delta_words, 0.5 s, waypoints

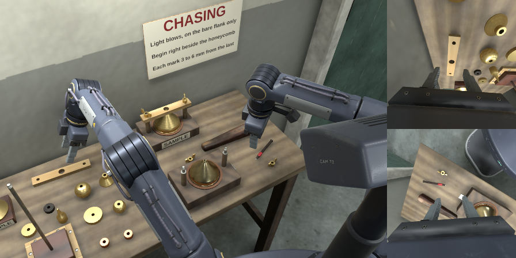R 191 707 661, 9 99 13, -43 15 -89, 50. L -378 779 662, -40 90 -19, 44 0 -90, 55. Base. Camera 869, 1 72 70, 100 -1 0

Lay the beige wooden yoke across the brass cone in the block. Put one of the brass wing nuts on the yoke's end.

R right 48 down 34 away 16 tipnear 6 ccw 37 tipright 1 close 6 L right 0 B500500500
